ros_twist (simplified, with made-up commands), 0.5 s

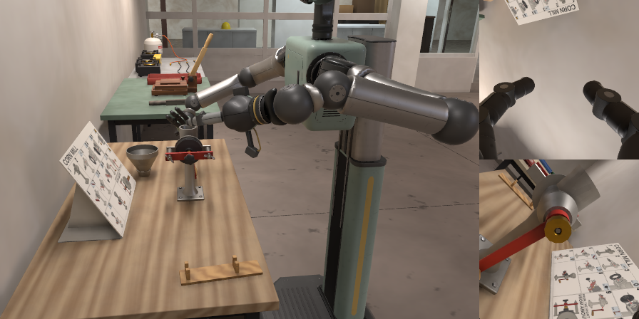R 487 -252 199, -1 100 3, 55 -2 83, 126, tips 0 -100 128, 23 102 128, 0 101 129, -23 98 133. L 450 420 440, 72 -63 -29, 68 72 12, 46, tips 0 32 145, 23 -103 129, 0 -31 146, -23 -103 129. Base. Camera 485 1337 696, -12 -93 -36, -99 13 1

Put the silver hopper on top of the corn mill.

right_twist: {linear: {x: 0.051, y: -0.020, z: -0.001}, angular: {x: -0.27, y: 0.00, z: 0.01}}
right_gripper: {position: 0.126}
right_thumb: {thumb_x: 0.000, thumb_y: 0.019, thumb_z: 0.016}
right_index: {index_x: 0.000, index_y: -0.026, index_z: 0.016}
right_middle: {middle_x: 0.000, middle_y: -0.023, middle_z: 0.013}
right_ring: {ring_x: 0.000, ring_y: -0.025, ring_z: 0.014}
left_twist: {linear: {x: 0.000, y: 0.000, z: 0.000}, angular: {x: 0.00, y: 0.00, z: 0.00}}
left_gripper: {position: 0.046}
left_thumb: {thumb_x: 0.000, thumb_y: 0.000, thumb_z: 0.000}
left_index: {index_x: 0.000, index_y: 0.000, index_z: 0.000}
left_middle: {middle_x: 0.000, middle_y: 0.000, middle_z: 0.000}
left_ring: {ring_x: 0.000, ring_y: 0.000, ring_z: 0.000}
cmd_vel: {linear: {x: 0.000, y: 0.000}, angular: {z: 0.000}}
